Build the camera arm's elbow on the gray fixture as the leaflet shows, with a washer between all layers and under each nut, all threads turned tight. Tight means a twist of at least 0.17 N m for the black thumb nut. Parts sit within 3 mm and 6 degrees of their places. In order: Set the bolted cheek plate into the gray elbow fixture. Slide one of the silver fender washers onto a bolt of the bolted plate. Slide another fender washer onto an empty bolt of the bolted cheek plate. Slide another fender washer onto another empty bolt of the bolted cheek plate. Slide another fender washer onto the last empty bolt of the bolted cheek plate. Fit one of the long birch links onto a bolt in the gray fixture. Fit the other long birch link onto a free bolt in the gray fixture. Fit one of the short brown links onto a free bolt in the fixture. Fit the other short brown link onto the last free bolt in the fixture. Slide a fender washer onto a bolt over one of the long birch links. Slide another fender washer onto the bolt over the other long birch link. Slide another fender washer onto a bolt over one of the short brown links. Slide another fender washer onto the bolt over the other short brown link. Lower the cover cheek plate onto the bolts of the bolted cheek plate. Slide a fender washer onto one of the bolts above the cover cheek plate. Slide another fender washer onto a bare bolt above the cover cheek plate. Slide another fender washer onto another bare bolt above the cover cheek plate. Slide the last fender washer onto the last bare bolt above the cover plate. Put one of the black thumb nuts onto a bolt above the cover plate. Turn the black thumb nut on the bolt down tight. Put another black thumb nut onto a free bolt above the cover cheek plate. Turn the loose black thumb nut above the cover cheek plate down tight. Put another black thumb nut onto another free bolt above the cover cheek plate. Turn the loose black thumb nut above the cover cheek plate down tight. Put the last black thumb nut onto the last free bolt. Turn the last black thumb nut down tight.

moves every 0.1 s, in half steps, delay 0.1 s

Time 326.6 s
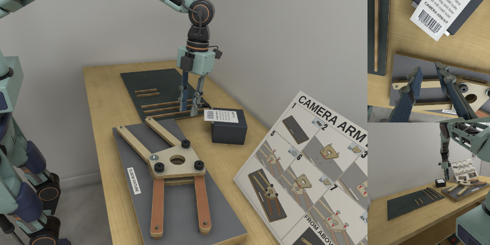C533 R509603434494599492579500439032e432503452

R503498544496462502500
R505498544496464502500
R505500544496462502500
R506500542496462502500
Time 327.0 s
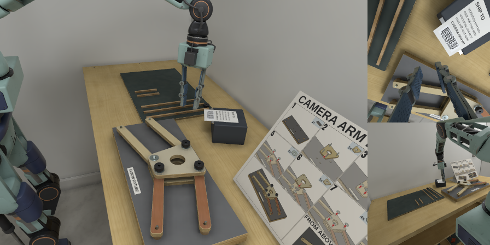C533 R510602443496599487593500464032e431503457

R507500545494462502500
R509500547494464502500
R509502547492464502500
R511500545492462500500
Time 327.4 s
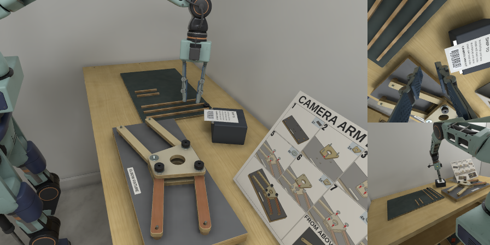C533 R512602453498598482600500491032e430505462

R513500547492462500500
R515500545490464499500
R517502545490464497500
R517502547490464497500
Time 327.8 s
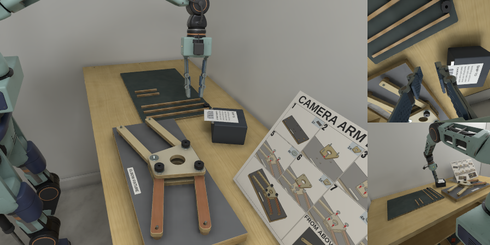C533 R515602463505597475598500519032e429508468

R519500547488464495500
R521500547488464495500
R523502549488464493500
R523502547488464491500
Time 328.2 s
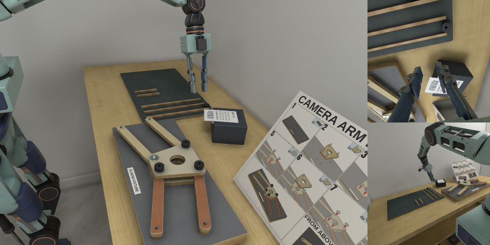C533 R519602473515594470589500545032e427511474

R523502547488466491500
R523504547488466491500
R525516548489464489500
R523530547491466489500
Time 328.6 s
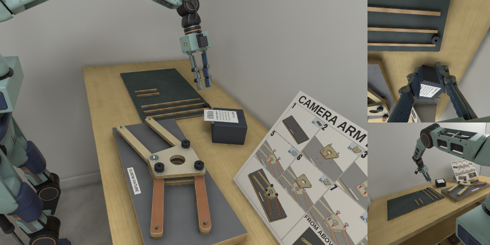C533 R524603484529590467574500567032e425514480

R516558533494476494500
R511580519496486496500
R506570506
R500542502500498498500
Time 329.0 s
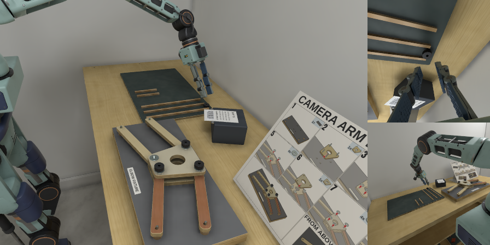C533 R527617490538587468563501578032e424521485

R498518500
R500508500
hold
hold
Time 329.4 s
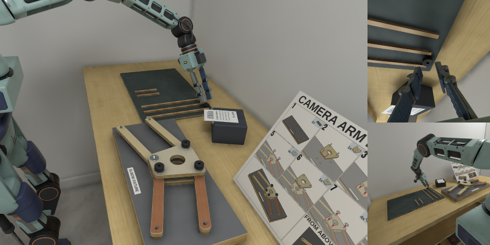C533 R528621490539587468563500578032e425524486

hold
R500512500
R500526500
R500530500
R500522500
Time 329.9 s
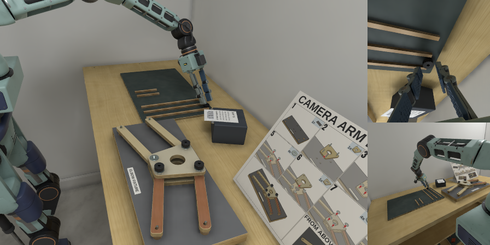C533 R527623490539587469563500578032e425526486

R500512500
hold
hold
R500500500500500500483
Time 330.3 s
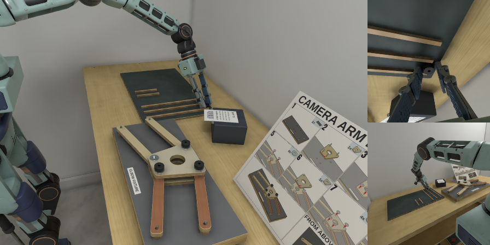C533 R528627490539587469563500578032e426528486

hold
hold
hold
hold
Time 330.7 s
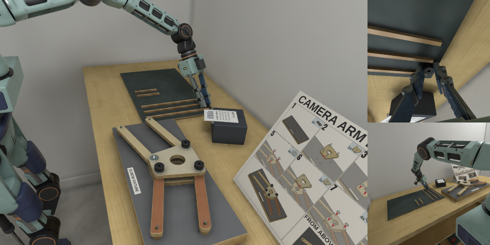C533 R528627490539587469563500578023e426528486

hold
hold
hold
R500480500
R500456500
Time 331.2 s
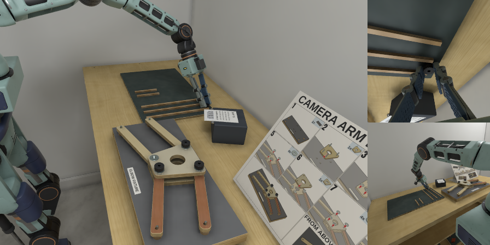C533 R527626490539587468563500578023e426528486

R500424500
R496408494
R488410473500504500500
R479424447500506500500
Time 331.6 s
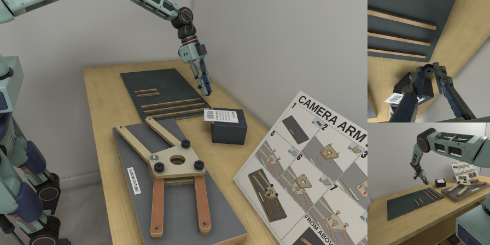C533 R527610489539587469563500578023e423518485

R470456424500506500500
R463484410500508502500
R462498402498510502500
R462500400498510502500
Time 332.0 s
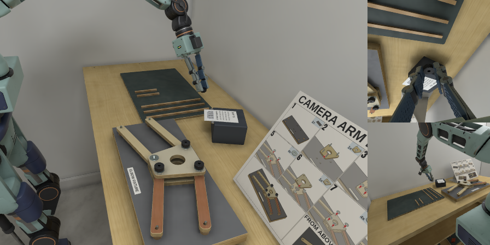C533 R520602472538587467567499575023e418503480

R462502402500510500500
R462500402500510500500
R460500403500510502500
R460500403498510502500
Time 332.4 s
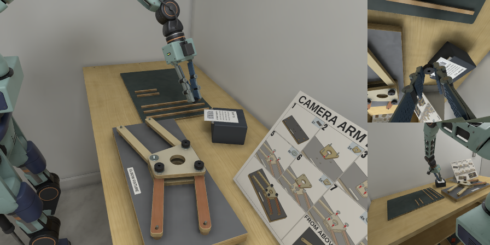C533 R512602451535587465572499570023e414493475

R462500402498510500500
R462500404500510500500
R462500402500510502500
R462500404500508502500
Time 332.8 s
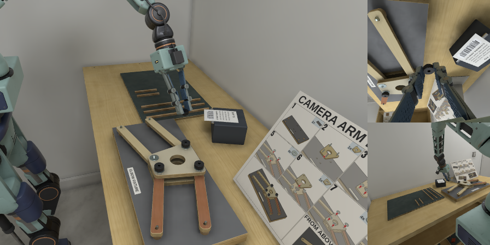C533 R503602429532587462577500564023e413487468

R462500404500508500500
R460500401498510500500
R462500402498510500500
R462502404500510500500
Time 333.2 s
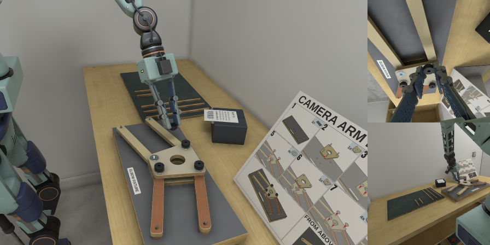C533 R495602408530587460581500559023e413483460

R463506410500510500500
R469512420500508502500
R481520453
R491526481500502500500
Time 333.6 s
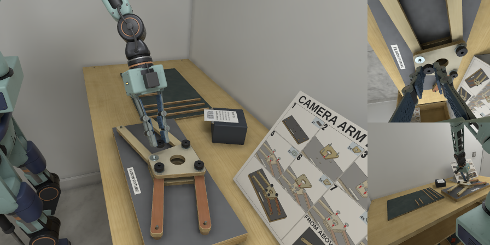C533 R487604389527587458584500554023e415481451

R498518496
hold
R500500500
hold
hold
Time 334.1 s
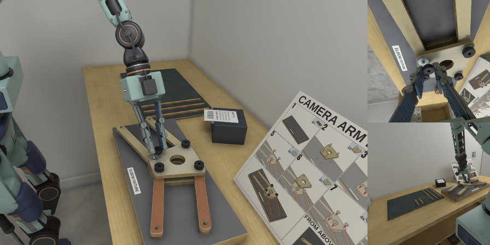C533 R487607388527587458584500554023e417483450

hold
R494502502
R488502501
R486502499
R488502499
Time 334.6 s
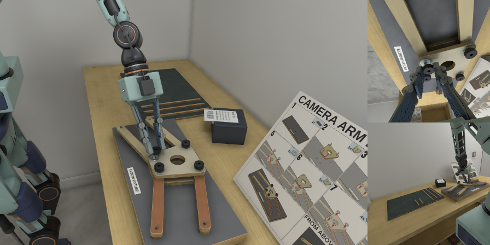C533 R485607388527587458584500554023e416483450

R494504500
R500506500
R500508500
R500506500
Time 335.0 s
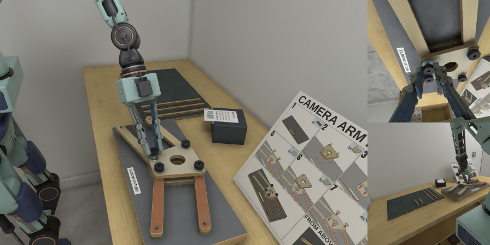C533 R484608388527587458584500554023e416483450

R500504500
R500504500
hold
hold
R502504502500516500500
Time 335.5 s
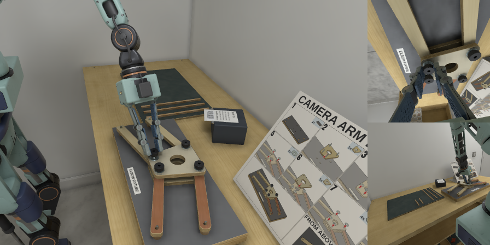C533 R484609388527587458584500554023e417483451

R502504502500532500500
R504504502500538500500
R504504502500538500500
R504504500500538500500e519530515
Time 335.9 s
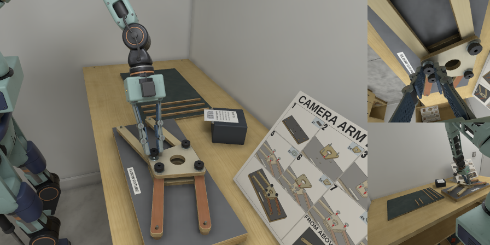C533 R485609389517587453594500533023e419487456

R502504500500538500500
R502504500500540500500
R504504500500540500500
R504504500500538500500
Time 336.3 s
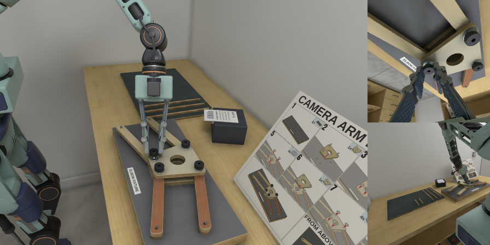C533 R485609389502586450600500505023e423494459

R504504498500538498500
R502504498500540498500
R502504498500540500500
R504504498500538500500
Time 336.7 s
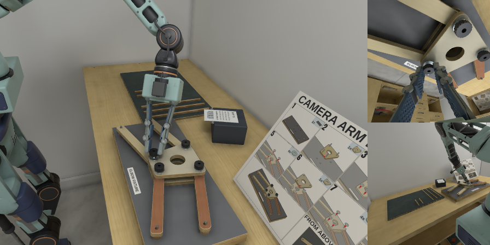C533 R486609389488586451597500476023e429501459

R504504496500538500500
R502504496500540498500
R502504496500540498500
R502504496502538500500
